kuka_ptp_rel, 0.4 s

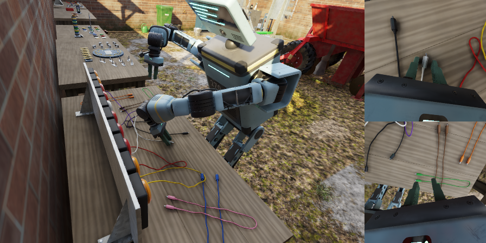R joints 150 73 -114 130 -79 88 -149, 379 -324 226, 8 2 -100, 41 -91 2, 32. L joints 111 -3 -119 64 -63 93 27, 429 34 16, -46 32 -82, 57 82 0, 32. Torso joints 425. Base. Camera 791 727 686, -44 -70 -57, -88 47 9

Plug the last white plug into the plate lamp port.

L: PTP_REL {A1 -0.03, A2 -0.03, A3 0.05, A4 -0.05, A5 0.18, A6 0.23, A7 -0.02}
L: GRIP(0.0)
